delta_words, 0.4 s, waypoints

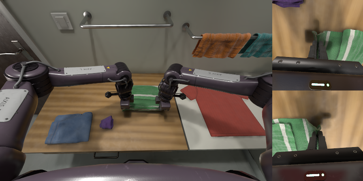R 150 606 333, 0 100 3, -1 3 -100, 4. L -59 606 344, 0 100 3, 0 -3 100, 5. Base. Head 0 52. Camera 1452, 0 79 61, 100 0 0

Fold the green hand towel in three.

R right 1 up 20 away 36 tipaway 2 close 4 L up 20 away 36 tipaway 1 close 5 B500500500 E500500
